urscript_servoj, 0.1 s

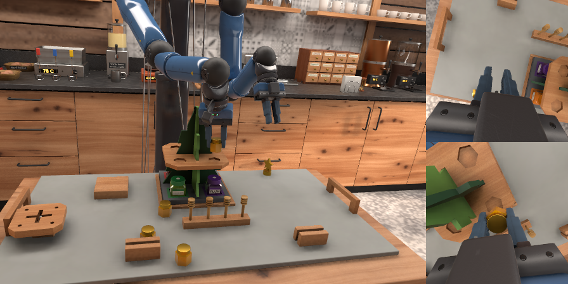R joints -23 50 46 12 -103 -138, 608 55 209, -20 13 -97, 30 95 7, 33. L joints 6 6 123 0 -97 -3, 537 262 261, 52 5 -85, 6 -100 -2, 20. Torso joints 754. Base. Camera 1496 -185 541, -91 24 -34, 22 97 8
servoj([-0.3972, 0.8677, 0.8005, 0.2070, -1.7949, -2.4099]) # right
rq_move(165) # right
servoj([0.1014, 0.0972, 2.1527, 0.0015, -1.6996, -0.0506]) # left
rq_move(201) # left
set_torso([0.754])
set_base([0.000, 0.000, 0.0000])

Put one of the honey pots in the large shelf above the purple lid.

servoj([-0.4220, 0.8905, 0.6872, 0.1610, -1.7659, -2.4373]) # right
rq_move(255) # right
servoj([0.0998, 0.0980, 2.1515, 0.0007, -1.6995, -0.0497]) # left
